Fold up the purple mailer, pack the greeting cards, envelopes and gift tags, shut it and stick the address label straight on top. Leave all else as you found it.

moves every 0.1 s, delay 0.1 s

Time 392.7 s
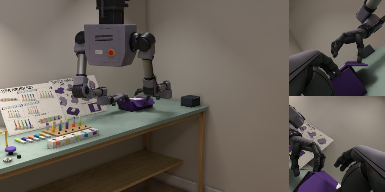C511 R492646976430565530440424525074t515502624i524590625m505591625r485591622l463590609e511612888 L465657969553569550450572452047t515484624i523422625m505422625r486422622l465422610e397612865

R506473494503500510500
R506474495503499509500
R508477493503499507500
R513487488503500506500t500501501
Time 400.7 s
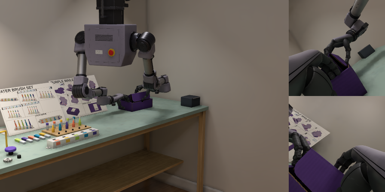C511 R490643991437573526433432528062t517507624i524584625m505583625r486583622l465581610e511604902 L465657969553569550450572452048t515484624i523422625m505422625r486422622l465422610e396612865

Li499506500
R498503500t498504500
R497505500
R497506500
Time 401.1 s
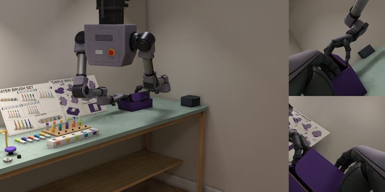C511 R490644991437573526432432528060t517509624i524584625m505583625r486583622l465581610e511604902 L465657969553569550450572452047t515484624i523422626m505422625r486422622l465422610e396612865

R497506499
R498504499
Rt499503499
hold
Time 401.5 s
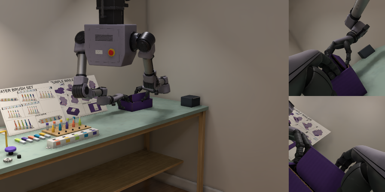C511 R490646991437573527432432528059t515509624i524584625m505583625r486583622l465581610e511603903 L465657969553569550450572452047t515484624i523422626m505422625r486422622l465422610e396612865

hold
R500501498
R502502496t500503500
R504502494
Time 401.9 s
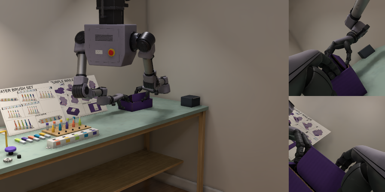C511 R490646991437573527432432528058t515510624i524584625m505583625r486583622l465581610e511604903 L465657969553569550450572452047t515484624i523422626m505422625r486422622l465422610e396612865

R506502493
R506501492t501502500 Li499506499
R507501491
R508503491t501498501
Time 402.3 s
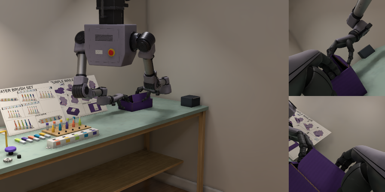C511 R492646989437573527433432528057t516512624i524585625m505583625r486583622l465582610e512605901 L465657969553569550450572453047t515484624i523422626m505422625r486422622l465422610e396612865

R508505492t500497501i500497500m500499500
Ri500496500
R501502497
Rt500499500
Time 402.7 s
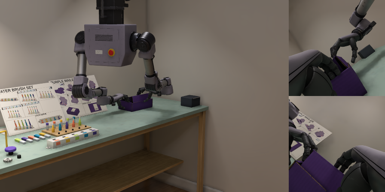C511 R495647986437573527433432528060t516510624i524586625m505584625r486583622l465582610e514606898 L465657969553569550450572453047t515484624i523423625m505422625r486422622l465422610e396612865

Ri500496500m500498500
Ri500495500
R501506498499500499500
R502510497499500498500
R502513496 Lm500515497
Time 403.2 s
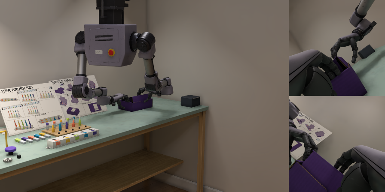C511 R495648986437573526432432529060t516509624i524584625m505583625r486583622l465582610e514606899 L465657969553569550450572453047t515484624i523422625m505422625r486422622l465422610e396612865

R503515496 L499508497
R502514497 L499502497m500515497
R501512498m500501500 L499494496498501502500
R501511498 L497485492498505502500
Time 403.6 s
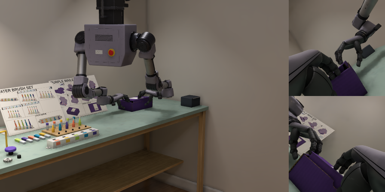C511 R496653985438574526432433529058t516509624i524582625m505582625r486583622l465582610e515605900 L465656969552569549449572452045t515484624i523424625m505424626r486422622l465422610e397612865

R501510499i500499500 L494477488499509501500i500499501m500506498
R500507500 L490473480500512500500i500496501m500494501
R499505500i500500501 L489474474500513500500i500495500m500488502
L492484480500509500500m500489502
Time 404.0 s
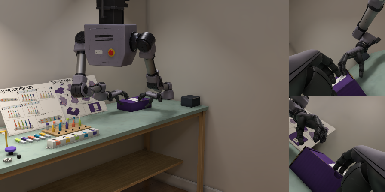C511 R497657985438574526432433529059t516509624i524582625m505583625r486583622l465582610e517603901 L462648963557571542443571458039t515484624i523426626m505434623r486422622l465422610e394610861

Ri500501500 Li500498500m500493501
Rm500499500
hold
R500499500t500498500i500502500m500501500r500503500l499503500
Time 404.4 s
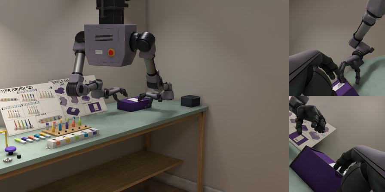C511 R497658984438574526432433529060t516509624i524583625m505584625r486583622l465582610e517603902 L461643958560571538440571463047t515484624i523422625m505423625r486422622l465422610e389608859

R500490500t500497500
R501479499t499498500i500502500l499503500 L500499498
R506468496501500502500t499500500 L497490488500503500500
R513462493501500504500 L494481478500505500500
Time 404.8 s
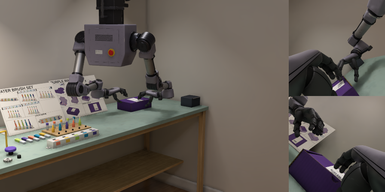C511 R497653984438574526431433529063t516507624i524585625m505585625r486585622l464585610e515605899 L461643958560571538440571463047t515484624i523422625m505422625r486422622l465422610e389608859

R516469491501500504500 L494482479500505500500
R517478492501500503500t500501500 L497487485500504500500
R517481493501499503500 L498490488500504500500
R518482492 L498491488499503499500
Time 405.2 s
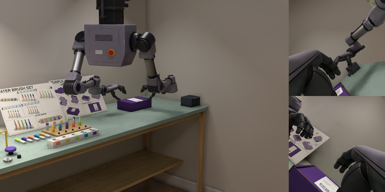C511 R503639981435571527435430528063t515507624i524585625m505585625r486585622l464586610e519608892 L458636950562571534437571467047t515484624i523422625m505422625r486422622l465422610e385604853

R525481489501500502500 L498494493500502499500
R529481488501500503500 L499499498500501500500
R521488492 L501500500
hold
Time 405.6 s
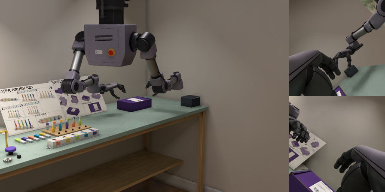C511 R513631976433569528437427527063t515508624i524585625m505585625r486585622l464586610e527608888 L457633946563571531437571469047t515484624i523422625m505422625r486422622l465422610e383602851

hold
hold
R501500500
hold
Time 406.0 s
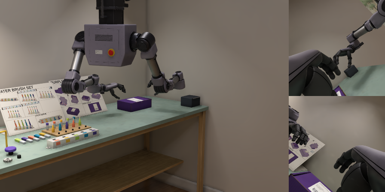C511 R515630976432568528437427526063t515508624i524585625m505585625r486585622l464586610e529608888 L458633946563571531437571469047t515484624i523422625m505422625r486422622l465422610e383602851

R501500501
hold
hold
hold
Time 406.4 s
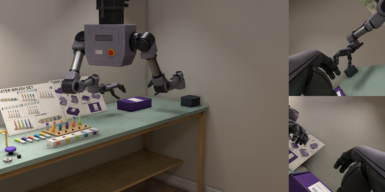C511 R516630976432568528437427526063t515508624i524585625m505585625r486585622l464586610e529607888 L458633946563571531437571469047t515484624i523422625m505422625r486422622l465422610e383602851

hold
hold
hold
hold
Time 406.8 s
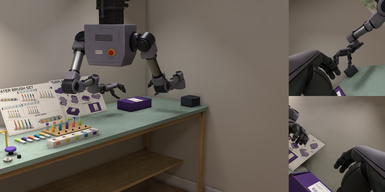C511 R516630976432568528437427526063t515508624i524585625m505585625r486585622l464586610e529607888 L458633946563571531437571469047t515484624i523422625m505422625r486422622l465422610e383602851

hold
hold
hold
hold
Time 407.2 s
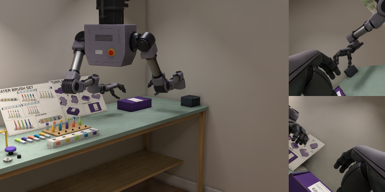C511 R516630976432568528437427526063t515508624i524585625m505585625r486585622l464586610e529607888 L458633946563571531437571469047t515484624i523422625m505422625r486422622l465422610e383602851

done
